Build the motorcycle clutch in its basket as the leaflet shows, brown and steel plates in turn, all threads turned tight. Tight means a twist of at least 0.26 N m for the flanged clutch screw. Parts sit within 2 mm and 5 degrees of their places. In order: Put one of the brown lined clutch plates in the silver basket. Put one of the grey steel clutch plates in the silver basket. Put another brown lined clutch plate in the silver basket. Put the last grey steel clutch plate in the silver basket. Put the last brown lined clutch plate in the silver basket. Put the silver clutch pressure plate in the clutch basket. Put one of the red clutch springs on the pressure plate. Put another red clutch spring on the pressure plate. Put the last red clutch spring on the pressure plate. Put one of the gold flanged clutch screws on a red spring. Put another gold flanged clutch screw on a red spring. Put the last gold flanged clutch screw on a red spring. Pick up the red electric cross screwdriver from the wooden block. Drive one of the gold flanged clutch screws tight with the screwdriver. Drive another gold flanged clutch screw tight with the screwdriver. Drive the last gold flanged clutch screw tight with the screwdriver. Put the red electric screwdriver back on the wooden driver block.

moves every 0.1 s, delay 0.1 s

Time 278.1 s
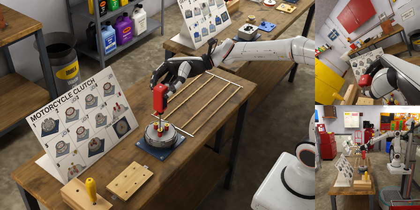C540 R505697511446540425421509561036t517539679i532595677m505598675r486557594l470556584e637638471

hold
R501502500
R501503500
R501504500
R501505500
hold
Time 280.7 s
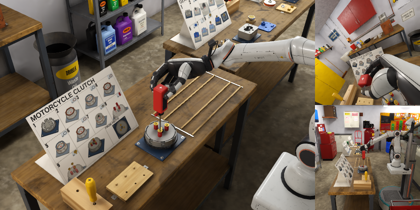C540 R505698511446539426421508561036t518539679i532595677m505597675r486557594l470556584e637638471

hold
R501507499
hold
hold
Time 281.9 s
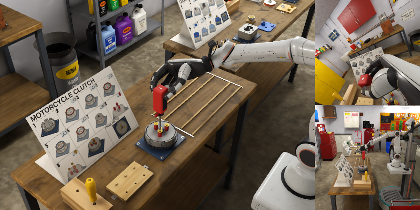C540 R505699511446539425421508561036t518539679i533595677m505597675r486557594l470556584e637638471

hold
hold
R501505500500501499500
R501504501500500499500
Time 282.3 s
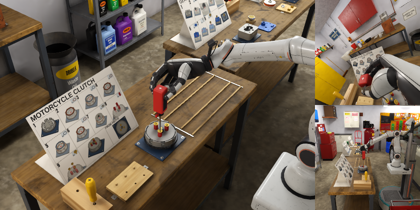C540 R506698510447539424420508560036t517540679i533596677m505599676r486557594l470556584e636638472

R500504501500500499500
R500503501500500499500
R501502500500500500500
R501501500500499500500
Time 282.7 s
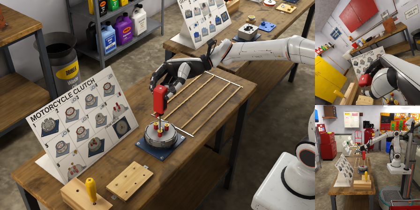C540 R506698511450539423419509558036t517540679i533596677m505599676r486557594l470556584e635638473

R501500500
R500499501500500499500
R501496500
R500493500
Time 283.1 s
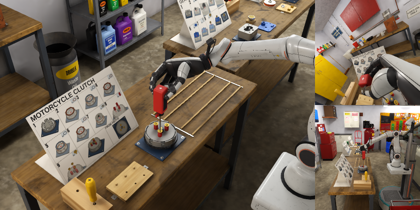C540 R506698510451539422418509556036t517540679i532596677m505598676r486557594l470556584e634638474

R498487497
R493482492
R483486481
R472496471500501501500
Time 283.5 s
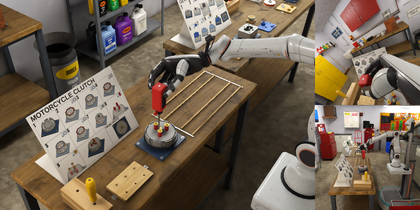C540 R504694509451539422418509556036t516539679i532595677m505598675r486557594l470556584e635638473

R466499465499502501500
R465499464
R465498464500502500500
R465498464
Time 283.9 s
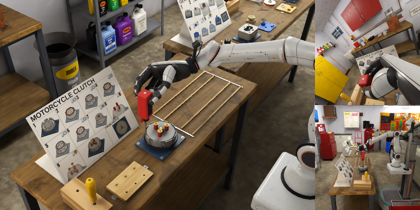C540 R489693495450539422418509557036t516539679i532595677m505598675r486557594l470556584e633638472

R464498464500503501500
R464498464
R464498464499502500500
R465498464499503500500
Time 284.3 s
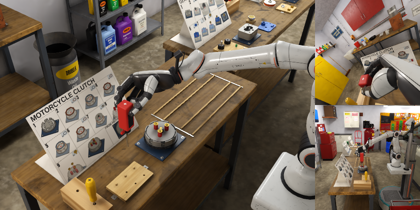C540 R473693479449539423419509558036t516539679i532595677m505598675r486557594l470556584e626639472

R465498464
R465497464500502501500
R464497465500502501500
R465497464500503501500
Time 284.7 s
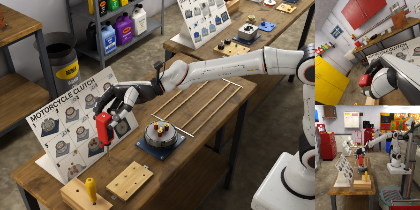C540 R459693465448539424420510560036t516539679i532595677m505598675r486557594l470556584e617642471

R465497464
R465498465500502501500
R469506470
R476513476499502501500
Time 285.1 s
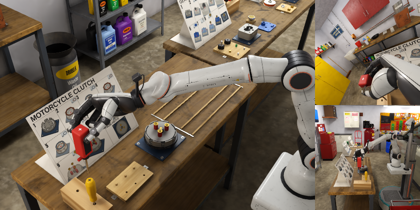C540 R441693448446539425422510561036t516539679i532595677m505598675r486557594l470556584e605646468

R487517486
R496517495
R501510500500501500500
R501503501
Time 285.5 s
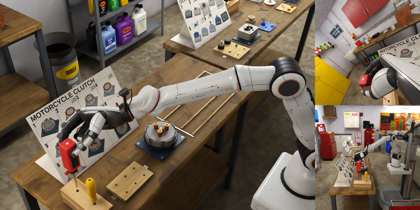C540 R433699440445538425422510562036t516539679i532595677m505598675r486557594l470556584e597650466

hold
hold
R502498500
hold
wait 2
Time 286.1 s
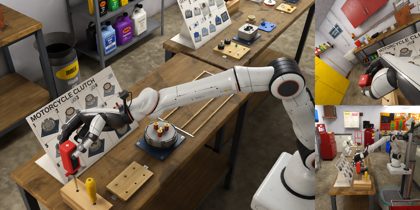C540 R433701441445538426423510563036t516539679i532595677m505598675r486557594l470556584e597650466

hold
hold
R503497501
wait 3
R500503502
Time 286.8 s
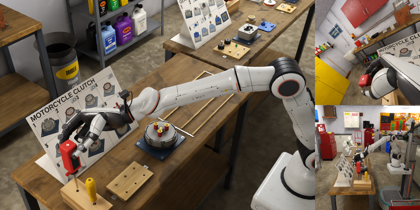C540 R434701441445538426423510563036t516539679i532595677m505598675r486557594l470556584e597650466

R499507503
R500509503
R502506501499500501500
R502506500
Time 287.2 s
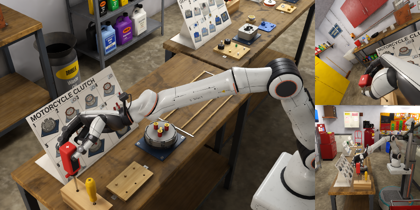C540 R433704442445538426423510563036t516539679i532595677m505598675r486557594l470556584e596651466

R502506500
R502504501
hold
hold
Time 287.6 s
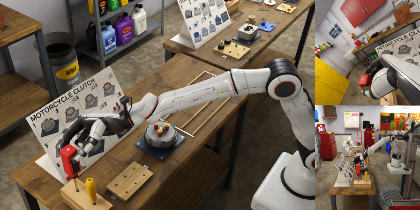C540 R433707442445537426423510563036t516539679i532595677m505598675r486557594l470556584e595652466

R502498500
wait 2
R502506500
R502515500
R501522500
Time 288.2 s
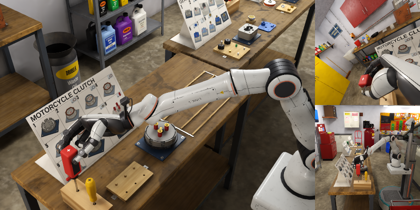C540 R433709442445537426423510563036t516539679i532595677m505598675r486557594l470556584e595652466

R501520501
R502519501
R502516500
R502508500
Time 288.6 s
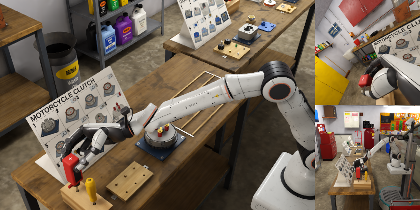C540 R433719442445537426423510563036t516539679i532595677m505597675r486557594l470556584e592654466

hold
hold
hold
R501500500t503525494i499489497m501487495
Rt501508499i500496499m500495499
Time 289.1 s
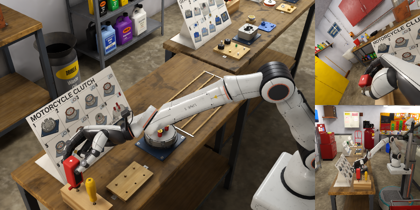C540 R433720442444537426423510563036t516539679i532595677m505597675r486557594l470556584e591654466

Rt500499500i500501500m500501500
Rt500499500i500502500
Rt500499499i500502500m500502500
Rt500499499i500502500m500502500
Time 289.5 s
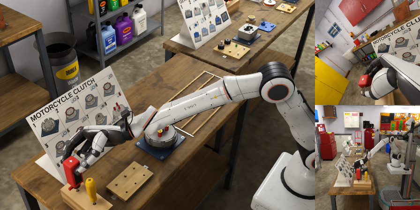C540 R433720442444537426423510563040t516536679i532597677m505599675r486557594l470556584e591654466

Rt501496499i500506500m500507501
Rt503489499i501512501m502514502
R502499500t504485498i501517501m503519502
Rt503487498i501515500m503515501
